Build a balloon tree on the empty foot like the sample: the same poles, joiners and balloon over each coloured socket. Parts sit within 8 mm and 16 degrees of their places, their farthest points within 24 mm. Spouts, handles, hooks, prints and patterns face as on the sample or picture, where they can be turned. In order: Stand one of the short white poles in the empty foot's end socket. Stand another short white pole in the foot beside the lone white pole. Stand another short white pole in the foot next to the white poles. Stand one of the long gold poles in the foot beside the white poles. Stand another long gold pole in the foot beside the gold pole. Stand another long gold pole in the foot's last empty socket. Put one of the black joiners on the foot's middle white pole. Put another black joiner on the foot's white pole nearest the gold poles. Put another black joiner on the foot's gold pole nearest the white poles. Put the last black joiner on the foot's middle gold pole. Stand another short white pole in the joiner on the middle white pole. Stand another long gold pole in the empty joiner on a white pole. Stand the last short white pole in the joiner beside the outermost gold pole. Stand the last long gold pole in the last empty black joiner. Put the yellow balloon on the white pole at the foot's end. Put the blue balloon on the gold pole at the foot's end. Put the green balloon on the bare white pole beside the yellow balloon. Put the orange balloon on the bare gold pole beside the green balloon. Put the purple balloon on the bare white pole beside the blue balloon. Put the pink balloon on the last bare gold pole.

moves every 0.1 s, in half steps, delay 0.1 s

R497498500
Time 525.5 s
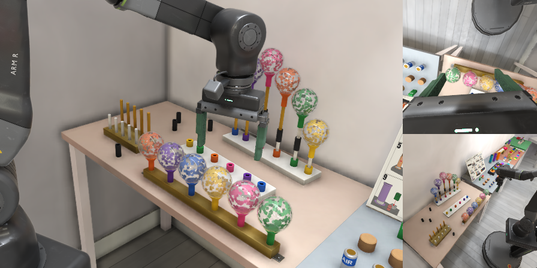C526 R518591418500600500409500542110e439488397

B503502500
B511506500
B522512500
B533518500
B541522500
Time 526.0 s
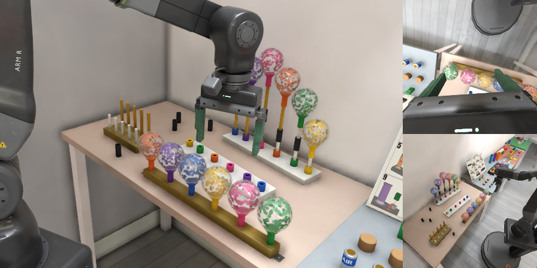C526 R517590425500600500409500542110e438488402

B548526500
B552529500
B555530500
B555530500
R500500500 B553529500
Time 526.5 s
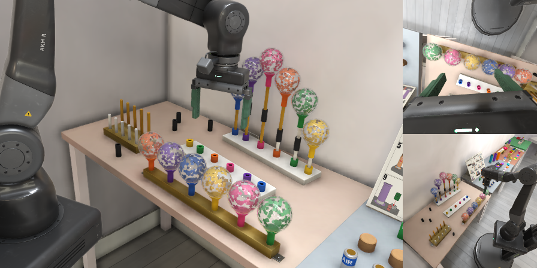C526 R515591457500600500409500542110e436488433

B549526500
B542523500
B534519500
B524514500
B514507500
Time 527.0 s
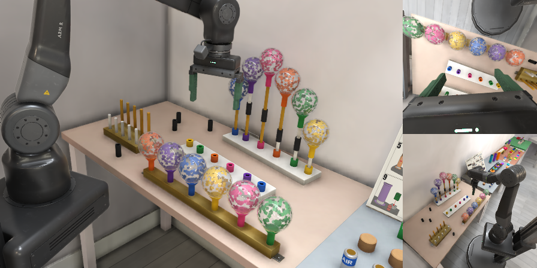C526 R513591484500600500409500542110e434488461

hold
hold
hold
hold
hold
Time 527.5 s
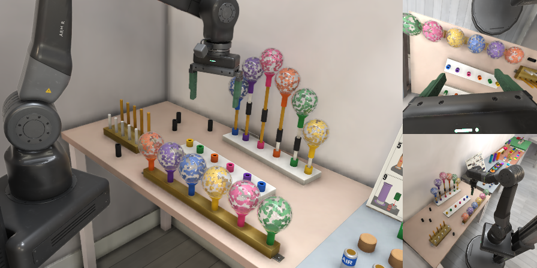C526 R513591486500600500409500542110e434488465

hold
hold
R488506511500506500460
R477514522500512500460
R462524539500518500460
R449534551500526500500
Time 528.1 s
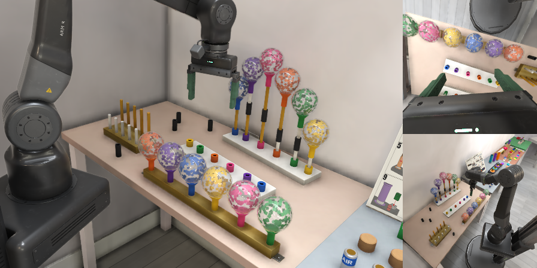C526 R511592489500600500411500546110e434488466

R440540561500532500460
R436542566500534500460
R434544567501534499461
R433546569501534499500
R433546569501534501500
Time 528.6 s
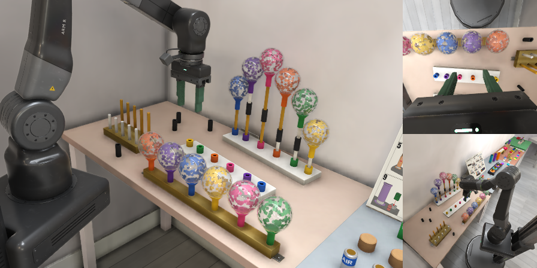C526 R497602503500600499426500567057e430488472

R436546569501536501500
R436546569501536501500
R434544567501536501500
R434546567500536500500
R436546569501534499500
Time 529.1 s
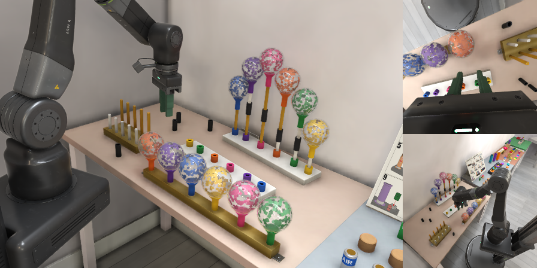C526 R477617524500600500456500590031e428491483

R436546569503534500500
R436546569501536501500
R437546567501536501500
R440546564501534501500
R451542555501530501500
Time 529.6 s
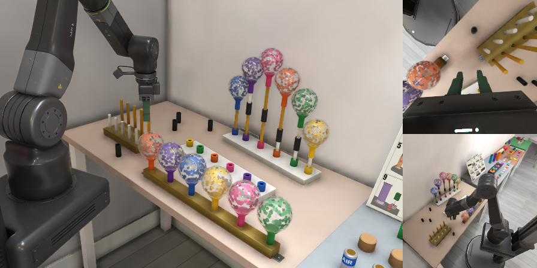C526 R459630544500600500488501599031e425497500

R463536544501526501500
R476530530503516500500
R488524513500508500500
R495512503500504500500
hold
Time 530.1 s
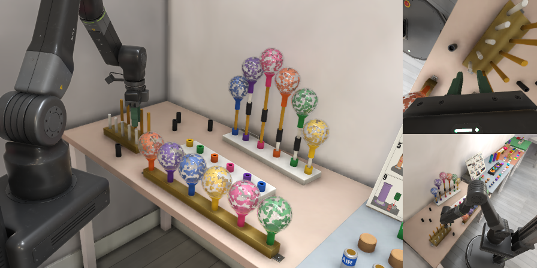C526 R450640554500600500508500600031e422503512

R500500497
hold
hold
hold
R500496497
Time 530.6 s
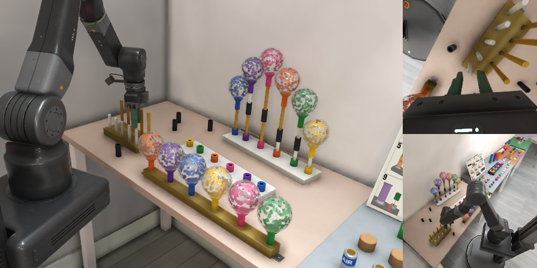C526 R450640554500600500508500600031e422504513

hold
R500498497
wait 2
R500510497
R499524499
R499536499
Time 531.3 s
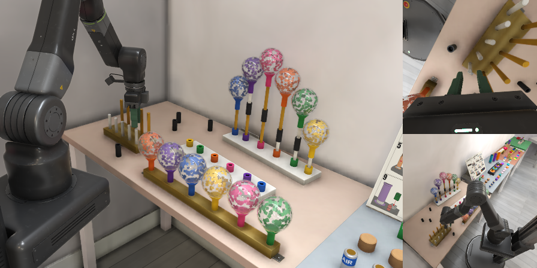C526 R450640554500600500508500600031e422504513

R499540499
R499536499
R500526497
R500512497
hold
